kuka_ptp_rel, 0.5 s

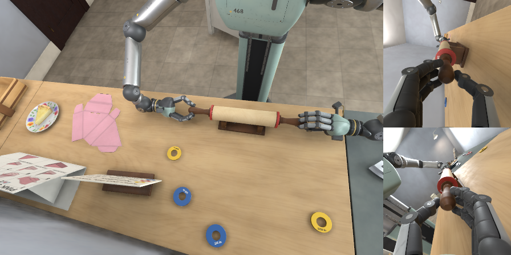R joints 40 54 -63 82 -59 65 136, 434 -151 80, -21 98 -1, 79 16 -59, 26, tips 0 -21 144, 23 14 145, 0 23 147, -23 16 145. L joints -39 76 -4 104 -17 63 35, 344 280 79, 21 -98 -4, -10 2 -100, 26, tips 0 21 144, 23 -16 145, 0 -23 147, -23 -16 145. Torso joints 765. Base. Camera 776 148 806, -32 -32 -89, -42 89 -17

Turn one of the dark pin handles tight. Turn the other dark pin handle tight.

R: PTP_REL {A1 -0.50, A2 0.25, A3 0.42, A4 0.49, A5 0.89, A6 -0.05, A7 4.51}
R: GRIP(29.5)
R: SET_thumb({thumb_x 0.0, thumb_y -11.1, thumb_z 3.4})
R: SET_index({index_x 0.0, index_y 2.2, index_z 0.0})
R: SET_middle({middle_x 0.0, middle_y 11.2, middle_z 2.4})
R: SET_ring({ring_x 0.0, ring_y 1.7, ring_z 0.1})
L: PTP_REL {A1 -0.54, A2 0.58, A3 -0.02, A4 0.19, A5 1.16, A6 0.28, A7 -3.86}
L: GRIP(29.0)
L: SET_thumb({thumb_x 0.0, thumb_y 10.4, thumb_z 3.1})
L: SET_index({index_x 0.0, index_y -2.2, index_z 0.0})
L: SET_middle({middle_x 0.0, middle_y -8.7, middle_z 1.5})
L: SET_ring({ring_x 0.0, ring_y -2.2, ring_z 0.0})
SET_torso({t1 -1.0})
